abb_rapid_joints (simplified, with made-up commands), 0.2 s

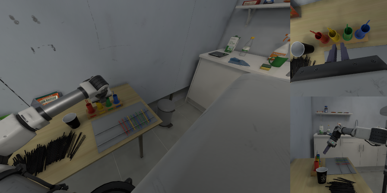R joints -40 100 83 116 111 82 106, 772 -149 147, 56 -3 -83, -7 -100 -1, 13. Torso joints 518. Base. Camera 234 -56 569, 58 -50 -64, -66 -75 0
MoveAbsJ [-40.2,99.8,83.0,116.4,111.0,82.4,105.5], v10, fine, tool0;
g_MoveTo 13.0;
Set_torso [517.8];
Set_base [0.0,0.0,0.0];

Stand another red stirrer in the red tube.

MoveAbsJ [-37.5,99.5,82.5,112.3,101.3,86.1,108.5], v150, fine, tool0;
Set_base [-0.1,0.1,0.0];
